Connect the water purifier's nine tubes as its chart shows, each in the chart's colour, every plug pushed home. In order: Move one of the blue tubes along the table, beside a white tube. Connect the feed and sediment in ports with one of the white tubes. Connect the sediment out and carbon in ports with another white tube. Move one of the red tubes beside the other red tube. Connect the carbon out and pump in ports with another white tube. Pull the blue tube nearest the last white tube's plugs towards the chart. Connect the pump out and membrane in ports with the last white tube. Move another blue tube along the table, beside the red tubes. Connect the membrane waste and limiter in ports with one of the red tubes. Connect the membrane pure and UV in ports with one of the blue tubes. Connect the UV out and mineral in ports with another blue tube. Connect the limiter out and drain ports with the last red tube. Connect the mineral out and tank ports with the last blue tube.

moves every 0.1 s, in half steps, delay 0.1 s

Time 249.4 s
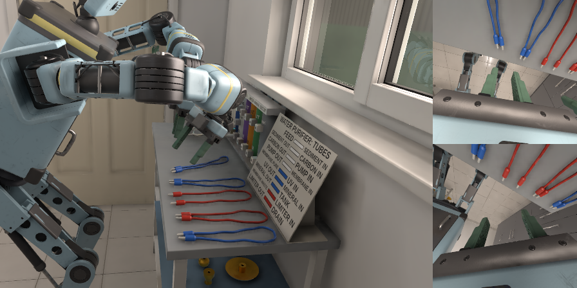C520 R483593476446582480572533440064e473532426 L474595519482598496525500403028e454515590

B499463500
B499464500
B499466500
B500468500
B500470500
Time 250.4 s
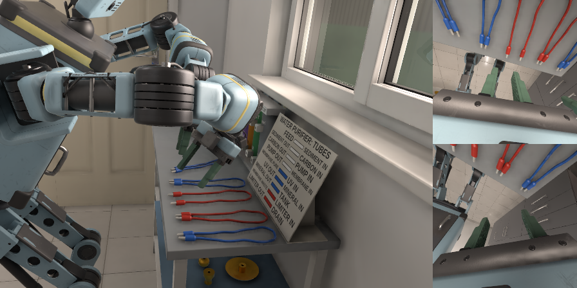C520 R490593444446582480572533440064e480532392 L480595486482598496525500403028e461515556

B499491500
B499495500
hold
hold
hold
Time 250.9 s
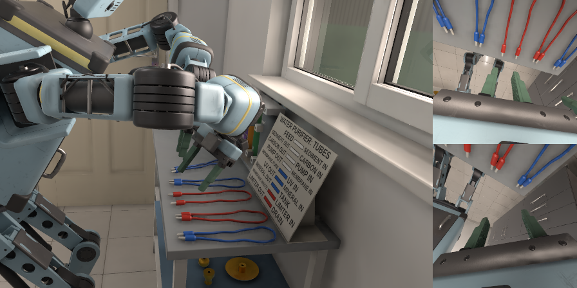C520 R490593441446582480572533440064e480532388 L481595483482598496525500403028e461515552

hold
hold
L500516500499500506500
L498536502496498513500
L499564506494498521500
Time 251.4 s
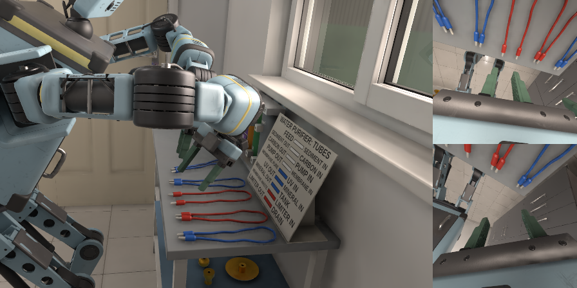C520 R490593441446582480572533440064e480532388 L481597483479598495526501403028e462516552

L499584508491498528500
L497596507492498532500
L497596507491496530500
L497584505494498521500
L498568502496498513500
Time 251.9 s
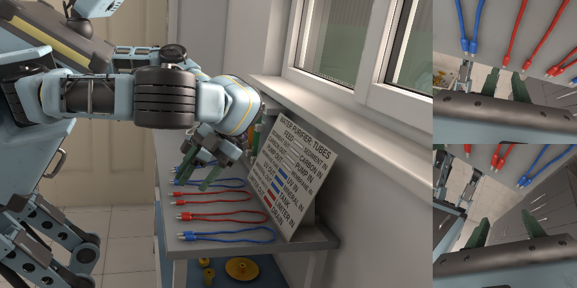C520 R490593441446582480572533440064e480532388 L480620485455588487528500404028e467540553

L500546500
L500530500
hold
L500506500
hold
hold
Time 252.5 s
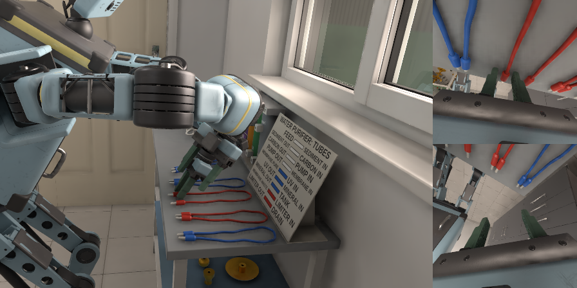C520 R490593441446582480572533440064e480532388 L480628485452586486529501404028e467549550

R500500500500500500464 L500506500500500500472
hold
L500506500
R502500500
hold
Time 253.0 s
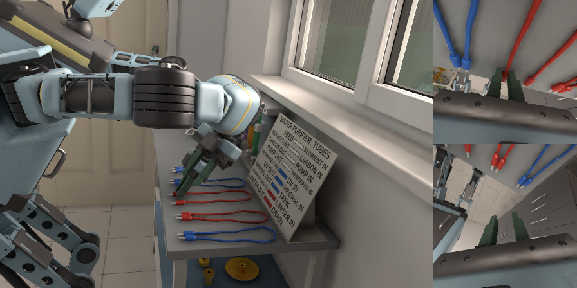C520 R490593441446582480572533440028e480532388 L480628485451586486529501404013e467550551

hold
R499506506500502498500 L500500498
R497512517497506496500 L500492498
R492524534493514493500 L501476504493502497500
R486540557488522488500 L503460516485506495500
R481554577483528485500 L504454536468512492500
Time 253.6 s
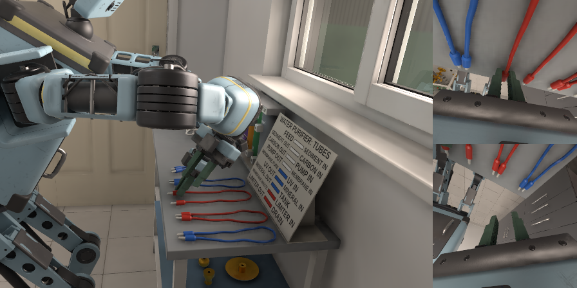C520 R489596444447583481570530435028e482533390 L480626485452586485528499404013e467548552

R478564589480532481500e532512575 L506456558447520487500
R478564591480534481500e529508582 L509462572433524488500
R481558585481532485500 L509472574429524491500
R486546566484526489500 L505482562440520493500
R489532543491516494500 L504488542458514495500
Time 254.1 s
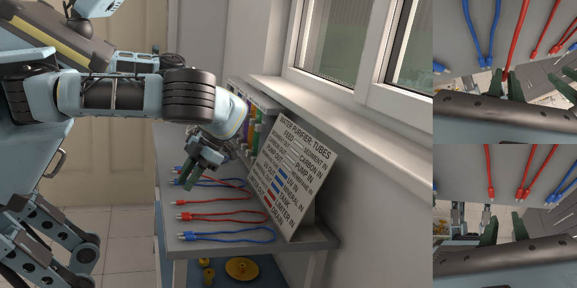C520 R484611467453586480550507414028e489536410 L482616500454575453509451413013e461552583

R494516523495508497500 L502494522477510498500
L501498508
L500500502498500500500
R500500500
L500500500500500500500
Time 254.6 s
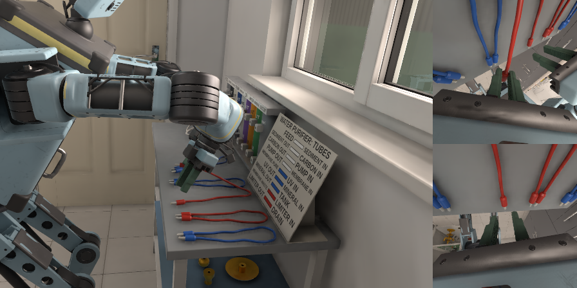C520 R483616473454586478543501410028e491538417 L482614506451565441502434425013e457558591

hold
hold
R498500500
hold
hold
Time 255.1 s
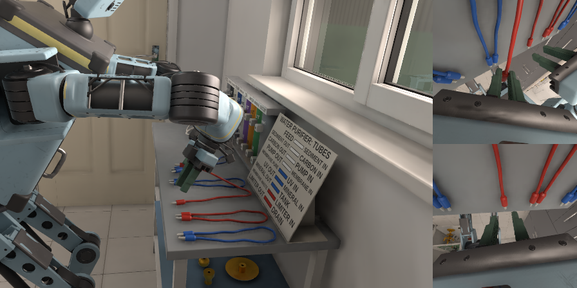C520 R482616474454586479544501410028e491538417 L483614506451565441502434425013e457558591

hold
hold
hold
hold
hold
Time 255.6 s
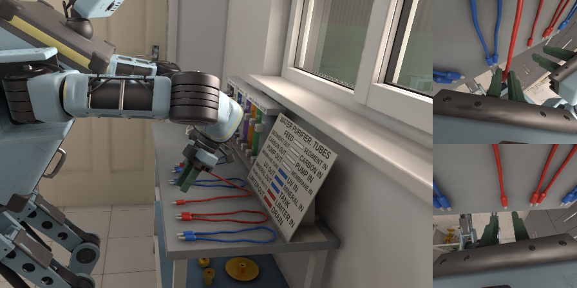C520 R482616474454586479544501410028e491538417 L483614506451565441502434425013e457558591

hold
hold
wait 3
R500506500500502500500
R502514500500504498500
R502528498500506498500
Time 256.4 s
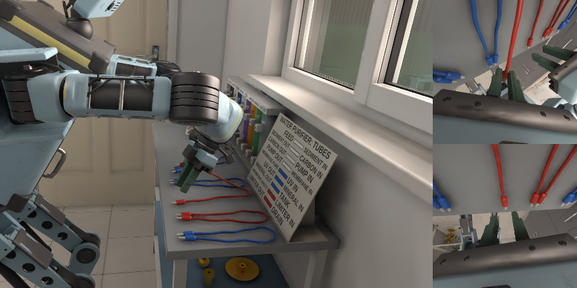C520 R482617474454586479543501410028e491539417 L482614506451565441502434425013e457558591

R501536496500506500500
R501542496500506500500
R502540498500506500500
R502530500502506500500
R502518500
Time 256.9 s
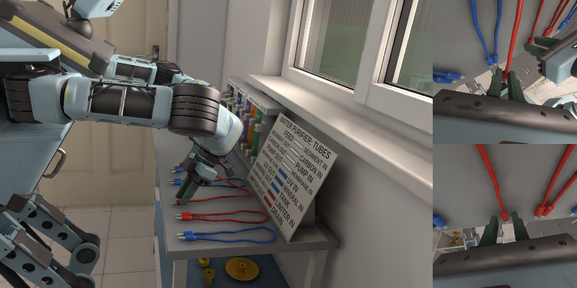C520 R483626473453586482537500407028e491544417 L483614506451565441502434425013e457558591

hold
R500506498
L500502500
hold
hold
hold
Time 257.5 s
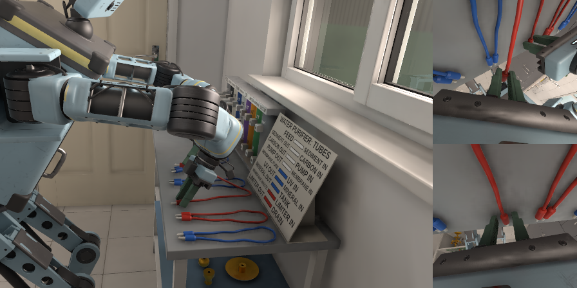C520 R483627473453587483536501407028e491545416 L482614506451565441502434425013e457558591

hold
R500506498498500498472
hold
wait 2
R501506496
R501502496 L499496504502506500500e505486495
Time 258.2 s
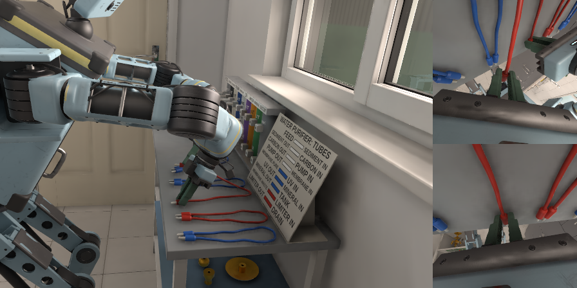C520 R483627473454587483536501407013e491545417 L482614506451565441502434425013e457558591

R501492496 L498490513506514501500
R501474494500496500500 L494480525514526499500
R503456493500486502500 L491472540522540496500
R508442486500470500500 L488462555529556493500
R512432475498452500500e497450507 L486456566533566490500
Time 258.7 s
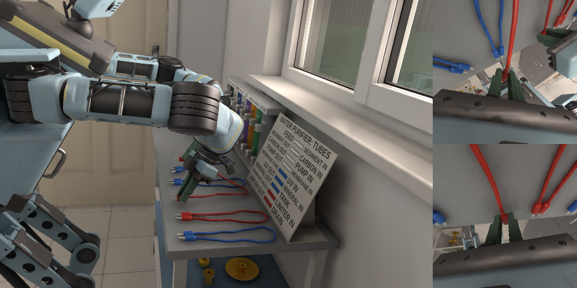C520 R484622472454587480541501409013e491542416 L481610511443570458486441420013e459552587

R516424465498434500500 L484450570534570486500
R519424460498420502500 L483450574533572482500
R520424456498414502500 L485450574530574476500
R520424456498412500500 L487450574528574473500e484404499
R521428460498412500500 L489452571521572470500e473398509
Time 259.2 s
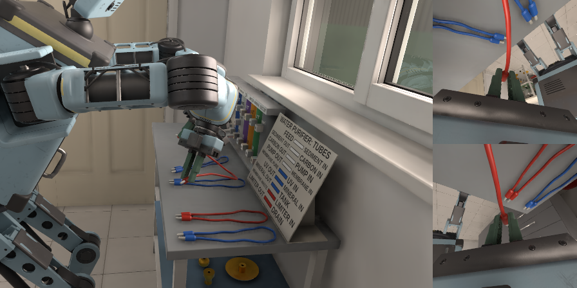C520 R488603462475587457587501451013e489529415 L478597531448583519430471434013e461534580

R525432469498412500500 L492452569515574471500
R529442491498412502500e482458481 L503458562510576476500
R531454515498412502500e487466494 L518466554505578481500
R536466540498412500500e493476507 L533474547502582487500
R540476562500412500500e499486514 L544478539501586494500
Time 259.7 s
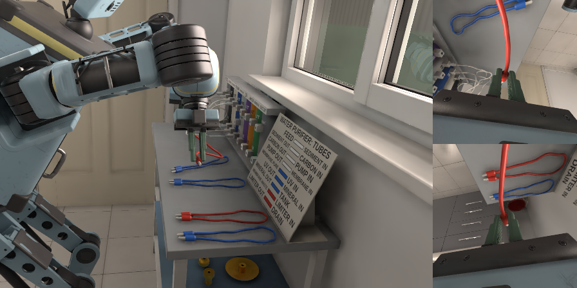C520 R495586457516587453595500532013e485517410 L478586548496587550400498495013e452515589

R542482574500412502500e501492514 L549482534502588498500
R542484576500412502500e499494508 L553482533500590498500
R543484578500410500500e498496502 L553482535500590500500
R541484578500412500500 L551482535500588500500
R537486570500420500500 L546484530502580498500
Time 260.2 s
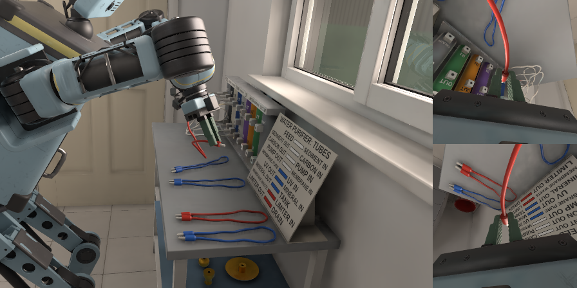C520 R506581476545587480541500591013e485515413 L491581557535587535429500570013e440514606

R533488559500430500500 L540486527502570498500
R526492542500446502500 L530490519500552500500
R517496527500464502500 L521494513500534500500
R509498515502482500500 L509498506500520500500
R503498506
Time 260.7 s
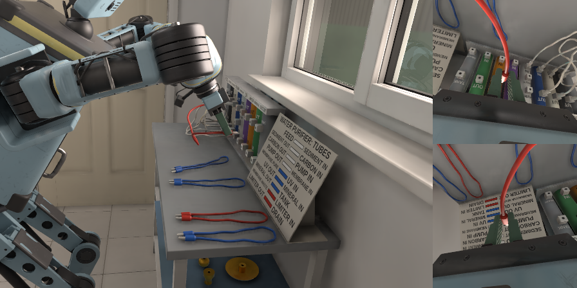C520 R514577490549587508484500599013e485517410 L501577563549587511478500598013e428520618

hold
L500500500
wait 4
L500500502
hold
hold
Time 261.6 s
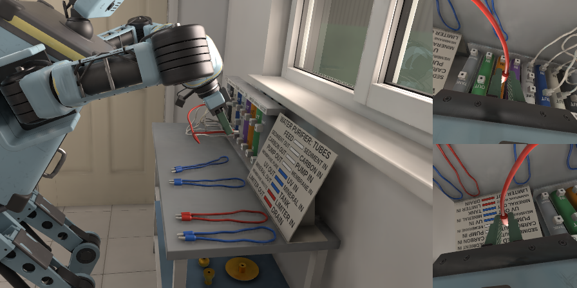C520 R514577491549587509482500598013e485517410 L501577564549587509481500598013e427520619

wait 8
B500501500
B500505500
B500510500
L498500502 B500516500
B500521500
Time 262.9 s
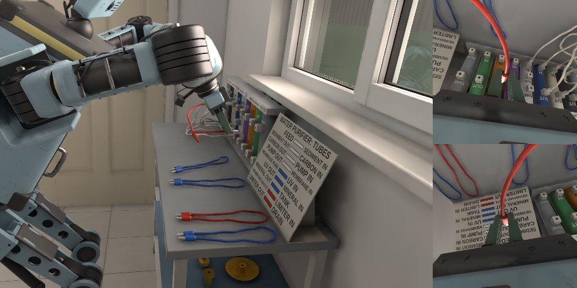C520 R514577493549587510482499598013e485517412 L501577567549587509481500598013e427520621

B500525500
B500528500
B500531500
B501534500
B501536500
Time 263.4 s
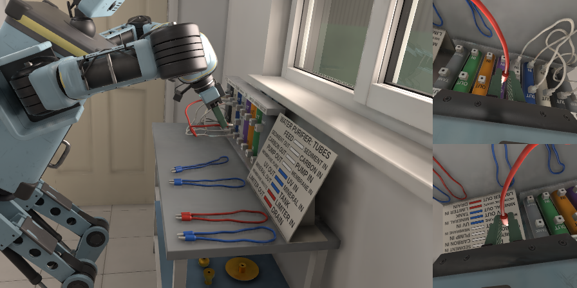C520 R511577508549586509482499598013e482517426 L498577581549587509481500598013e424520635

B500537499
B500536499
B500535500
B500534500
B500532500
